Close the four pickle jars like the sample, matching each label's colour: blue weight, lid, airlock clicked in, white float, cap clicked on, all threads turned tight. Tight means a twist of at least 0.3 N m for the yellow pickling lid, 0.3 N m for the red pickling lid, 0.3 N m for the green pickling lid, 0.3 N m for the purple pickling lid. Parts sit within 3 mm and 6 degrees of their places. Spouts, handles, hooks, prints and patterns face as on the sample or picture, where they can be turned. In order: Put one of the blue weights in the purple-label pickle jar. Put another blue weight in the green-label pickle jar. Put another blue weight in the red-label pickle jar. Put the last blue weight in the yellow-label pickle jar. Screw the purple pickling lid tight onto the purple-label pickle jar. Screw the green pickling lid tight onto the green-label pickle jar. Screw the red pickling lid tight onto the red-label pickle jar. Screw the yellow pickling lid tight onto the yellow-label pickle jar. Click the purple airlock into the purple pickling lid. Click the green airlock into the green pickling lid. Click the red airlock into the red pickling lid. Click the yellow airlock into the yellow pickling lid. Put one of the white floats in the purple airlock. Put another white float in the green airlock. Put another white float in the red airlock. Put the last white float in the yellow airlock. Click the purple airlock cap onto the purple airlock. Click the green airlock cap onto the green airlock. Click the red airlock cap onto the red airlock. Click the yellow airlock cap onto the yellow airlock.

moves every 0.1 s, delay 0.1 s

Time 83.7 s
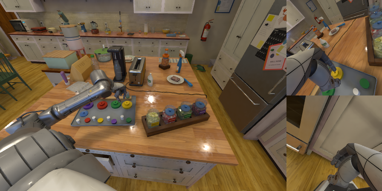C540 R556783168500600500478500402030t515528634i525574635m506574635r489574631e571650187 L460627389501600499447500415013t515470634i517429636m507453581r489456571e382601312 E535540

L434514504501484501500
L434513504500484501500
L434513503500484501500
L434513503500483501500
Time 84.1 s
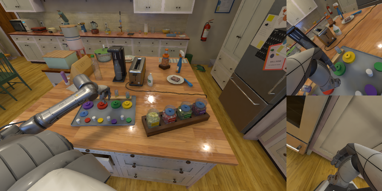C540 R556783168500600500478500403030t515528634i525574635m506574635r489574631e571650187 L433632392501600500467500406013t515470634i517429636m507453581r489456571e375601297 E535540

L433514502500483501500
L433513501500484501500
L435513500500484501500
L442512500500486501500
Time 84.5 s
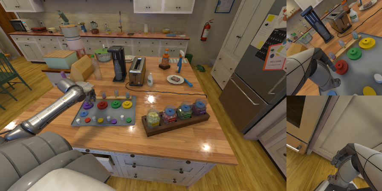C540 R556783168500600500478500403030t515528634i525574635m506574635r489574631e571650187 L406638393501600500489500401013t515470634i517429636m507453581r489456571e372602287 E535540

L451510500501488501500
L463508499501493501500
L474505499
L486502499
